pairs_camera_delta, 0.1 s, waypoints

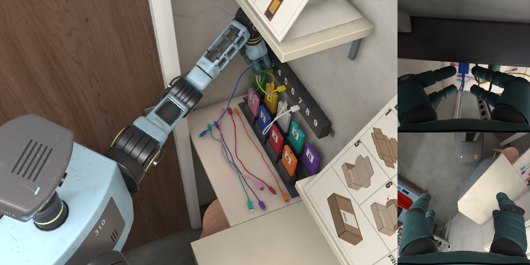R -86 311 619, 6 60 80, 49 -72 50, 112, tips 19 -66 131, 19 66 131, -19 66 131, -19 -66 131. L 196 -224 1338, 20 50 84, 40 74 -54, 21, tips 19 19 109, 19 -19 109, -19 -19 109, -19 19 109. Base. Camera 1240, -6 -60 -80

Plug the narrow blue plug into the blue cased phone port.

R: position x=-1 y=+0 z=+0 rotation rx=+0.0 ry=+0.1 rz=-0.1 | L: position x=-45 y=+4 z=-23 grip=+4 thumb thumb_x=+0 thumb_y=+2 thumb_z=+0 index index_x=+0 index_y=-2 index_z=+0 middle middle_x=+0 middle_y=-2 middle_z=+0 ring ring_x=+0 ring_y=+2 ring_z=+0 | base forward=+0 left=+0 turn_left=+0.0
